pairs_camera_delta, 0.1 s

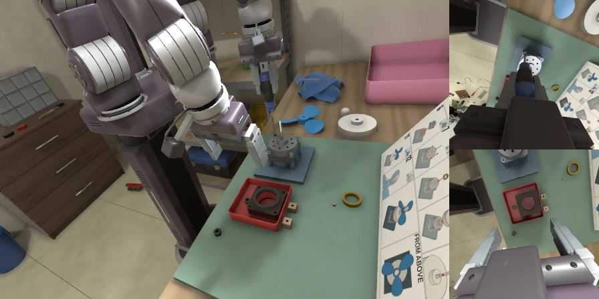R 24 12 468, 37 60 71, 82 15 -55, 94. L 108 -158 615, 24 78 57, 92 0 -38, 29. Base. Camera 497, -24 -79 -57

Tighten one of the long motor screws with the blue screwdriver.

R: position x=+0 y=+0 z=+0 | L: position x=-2 y=+1 z=+3 rotation rx=+5.9 ry=+19.7 rz=+15.3 grip=-28 | base forward=+0 left=+0 turn_left=+0.0
